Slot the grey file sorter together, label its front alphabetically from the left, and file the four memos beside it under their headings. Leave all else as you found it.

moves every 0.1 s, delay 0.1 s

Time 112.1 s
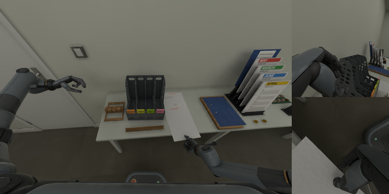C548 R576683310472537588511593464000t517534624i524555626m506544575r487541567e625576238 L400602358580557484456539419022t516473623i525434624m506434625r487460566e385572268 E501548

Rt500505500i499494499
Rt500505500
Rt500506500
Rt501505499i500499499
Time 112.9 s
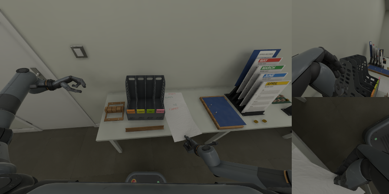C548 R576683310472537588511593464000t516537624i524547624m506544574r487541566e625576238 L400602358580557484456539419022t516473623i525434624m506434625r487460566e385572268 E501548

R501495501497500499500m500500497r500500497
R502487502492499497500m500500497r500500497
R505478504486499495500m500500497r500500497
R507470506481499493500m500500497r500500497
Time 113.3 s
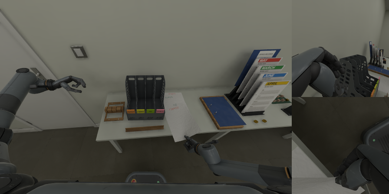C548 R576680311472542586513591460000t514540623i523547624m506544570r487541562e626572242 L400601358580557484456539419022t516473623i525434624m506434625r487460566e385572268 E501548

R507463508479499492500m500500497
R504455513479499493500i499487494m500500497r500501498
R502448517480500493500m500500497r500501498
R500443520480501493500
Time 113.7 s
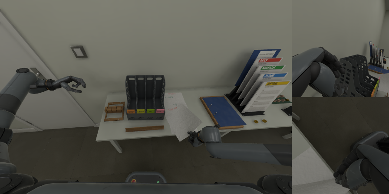C548 R579666313476567570522574437000t513540623i523547624m506544566r487541559e627552254 L400602358580557484456539419022t516473623i525434624m506434625r487460566e385572268 E501548

R498439523480502494500m500501498r500501499
R498438523481507497500
R498438522483514500500r500501499
R498444518487521504500
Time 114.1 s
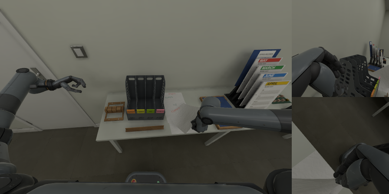C548 R579641321484586549524552418000t513540623i523546624m506545563r487542557e624540260 L400602358580557484456539419022t516473623i525434624m506434625r487460566e385572268 E501548

R499451514491526507500
R500458510495528508500
R500463508497529508500
R500467507497530509500
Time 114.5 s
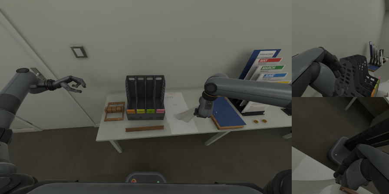C548 R578620327492591541489540409000t513540623i523546624m506545563r486543556e623534261 L400602358580557484456539419022t516473623i525434624m506434625r487460566e385572268 E501548

R500469507498529509500
R500469507498529509500
R499468507498529509500
R498468507498529509500
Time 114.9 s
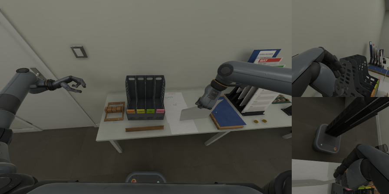C548 R578606329498592540446533422000t513540623i523546624m506545563r486543556e624530255 L400602358580557484456539419022t516473623i525434624m506434625r487460566e385572268 E501548

R498468507498529509500
R498467507498528508500
R496466508499528508500
R494466508499529509500
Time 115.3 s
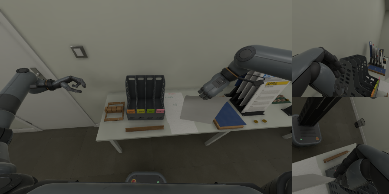C548 R577592332503593537415522452000t513540623i523546624m506545563r486543556e625527249 L400602358580557484456539419022t516473623i525434624m506434625r487460566e385572268 E501548

R493464508499529509500
R492463508500529508500
R490463508500529508500
R488461509500529508500
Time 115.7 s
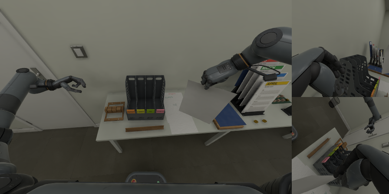C548 R574577336507594533401510492000t513540623i523546624m506545563r486543556e625525243 L400602358580557484456539419022t516473623i525434624m506434625r487460566e385572268 E501548

R487460510500529508500
R486460510500529508500
R485460510500529509500
R484459510501529509500
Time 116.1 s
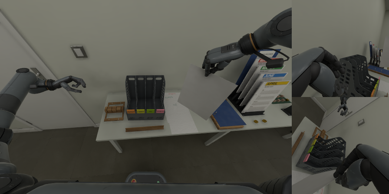C548 R569560340510595529406499535000t513540623i523546624m506545563r486543556e624523240 L400602358580557484456539419022t516473623i525434624m506434625r487460566e385572268 E501548

R481460510500529508500
R472460512500529508500e495493524
R462463515500527507500e491490535
R451472516501519505500
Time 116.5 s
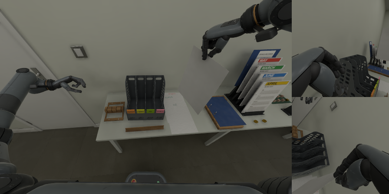C548 R561543345511596524430490571000t513540623i523546624m506545563r486543556e623522247 L400601358580558484456539419022t516473623i525434624m506434625r487460566e384572268 E501548

R443482517500512504500
R439490516500506502500
R438496514
R438498513e465490544
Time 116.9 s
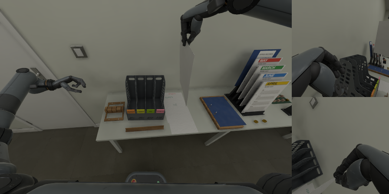C548 R538534351511597522447487584000t513540623i523546624m506545563r486543556e614517268 L400602358580557484456539419022t516473623i525434624m506434625r487460566e385572268 E501548

R438498513e461489540
R438497513e457491537
R439498513e454492533
R448498512e459494525
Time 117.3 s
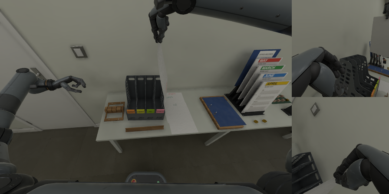C548 R511533357511597522447487584000t513540623i523546624m506545563r486543556e597513286 L400602358580558484456539419022t516473623i525434624m506434625r487460566e385572268 E501548

R460498509e467496517
R475499506e478498510
R486499503
R494499501
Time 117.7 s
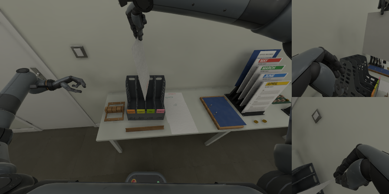C548 R493532361511597522447487584000t513540623i523546624m506545563r486543556e582511294 L401602358580557484456539419022t516473623i525434624m506434625r487460566e385572268 E501548

R499500500501500501500
hold
R501500500
hold
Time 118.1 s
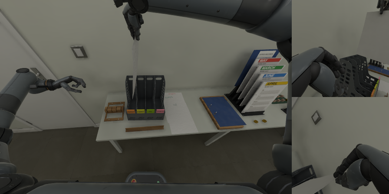C548 R491532362510597523447486584000t513540623i523546624m506545563r486543556e580511295 L400602358580557484456539419022t516473623i525434624m506434625r487460566e385572268 E501548

hold
hold
hold
hold
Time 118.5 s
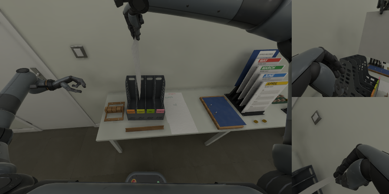C548 R491532362510597523447486584000t513540623i523546624m506545563r486543556e581511295 L400602358580557484456539419022t516473623i525434624m506434625r487460566e385572268 E501548

hold
hold
hold
hold
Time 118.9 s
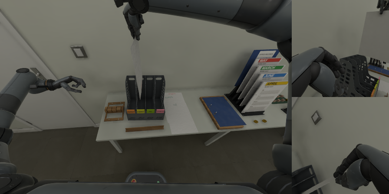C548 R491532362510597523447486584000t513540623i523546624m506545563r486543556e581511295 L400602358580557484456539419022t516473623i525434624m506434625r487460566e385572268 E501548

hold
hold
hold
hold
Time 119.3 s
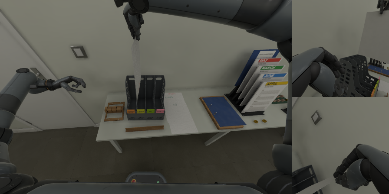C548 R491532362510597523447486584000t513540623i523546624m506545563r486543556e581511295 L400602358580557484456539419022t516473623i525434624m506434625r487460566e385572268 E501548

hold
hold
hold
hold
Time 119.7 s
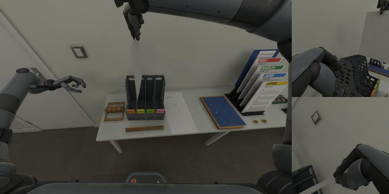C548 R491532362510597523447486584000t513540623i523546624m506545563r486543556e581511295 L400602358580557484456539419022t516473623i525434624m506434625r487460566e385572268 E501548

hold
hold
hold
R499504503499498500500
R499509508498496500500
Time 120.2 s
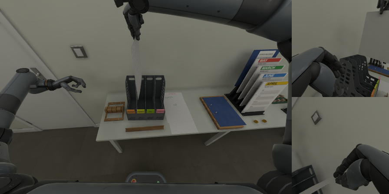C548 R491532362510597523447486584000t513540623i523546624m506545563r486543556e581511295 L400602358580557484456539419022t516473623i525434624m506434625r487460566e385572268 E501548

R498520515498495500500
R498529521498495500500
R499535525499496500500
R499537526e495516509
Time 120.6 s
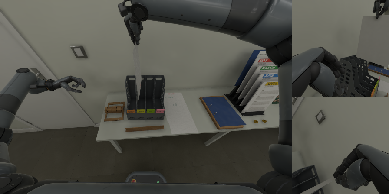C548 R490540368509597521441488580000t513540623i523546624m506545563r486543556e580516298 L400602358580557484456539419022t516473623i525434624m506434625r487460566e385572268 E501548

R500538524e495515508
R500538522
R500541517
R501544511
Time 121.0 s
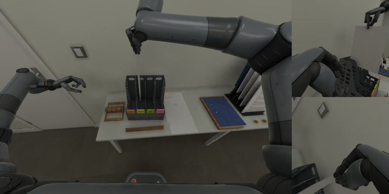C548 R490556378509597521440489579000t513540623i523546623m506545563r486543556e577523302 L400602358580557484456539419022t516473623i525434624m506434625r487460566e385572268 E501548

R502546505
R501548501e504519503
R502548499e503518503
R504548498
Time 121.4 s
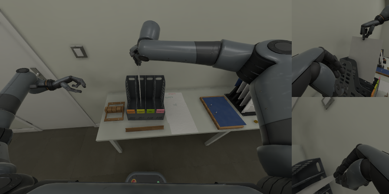C548 R490576381509597521440488579000t513540623i523546623m506545563r486543556e578532304 L400602358580557484456539419022t516473623i525434624m506434625r487460566e385572268 E501548

R507548498
R510549497
R509543498
R507536498e504517500
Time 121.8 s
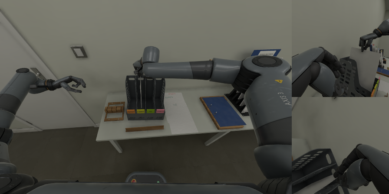C548 R493597381509597521440488579000t513540623i523546623m506545563r486543556e581542305 L400602358580557484456539419022t516473623i525434624m506434625r487460566e385572268 E501548

R504529499e501513500 Le500500500
R503524499
R505516499
R506506500
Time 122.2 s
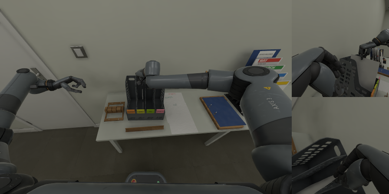C548 R495610380509597521440488579000t513540623i523546623m506545563r486543556e582549305 L400602358580557484456539419022t516473623i525434624m506434625r487460566e385572268 E501548

R505502500
hold
hold
hold
